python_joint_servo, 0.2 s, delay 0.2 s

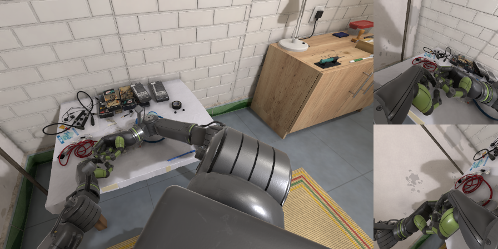R joints 12 47 -15 68 141 -71 -13, 446 -281 79, -20 98 -3, 98 20 -4, 1, tips 19 34 106, 20 55 108, 6 45 63, -11 44 56, -22 42 51. L joints 52 -7 -90 74 -6 -39 134, 448 -295 47, 3 -84 -55, -100 -1 -4, 1, tips 18 -34 107, 19 -56 108, 6 -45 63, -10 -43 56, -22 -42 51. Torso joints 9. Camera 53 -76 584, 28 -65 -70, -92 -40 0
right.servo_j([0.210, 0.814, -0.264, 1.187, 2.469, -1.238, -0.223])
right.gripper.move(0.001)
right.move_thumb(0.019, 0.034, 0.106)
right.move_index(0.020, 0.055, 0.108)
right.move_middle(0.006, 0.045, 0.063)
right.move_ring(-0.011, 0.044, 0.056)
right.move_little(-0.022, 0.042, 0.051)
left.servo_j([0.902, -0.119, -1.562, 1.293, -0.098, -0.685, 2.334])
left.gripper.move(0.001)
left.move_thumb(0.018, -0.034, 0.107)
left.move_index(0.019, -0.056, 0.108)
left.move_middle(0.006, -0.045, 0.063)
left.move_ring(-0.010, -0.043, 0.056)
left.move_little(-0.022, -0.042, 0.051)
torso.move(0.009)

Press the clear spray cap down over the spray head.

right.move_thumb(0.019, 0.033, 0.106)
right.move_index(0.020, 0.056, 0.108)
right.move_ring(-0.010, 0.043, 0.056)
left.servo_j([0.900, -0.120, -1.563, 1.290, -0.101, -0.684, 2.335])
left.gripper.move(0.000)
left.move_thumb(0.017, -0.044, 0.102)
left.move_index(0.021, -0.047, 0.103)
left.move_little(-0.021, -0.042, 0.051)
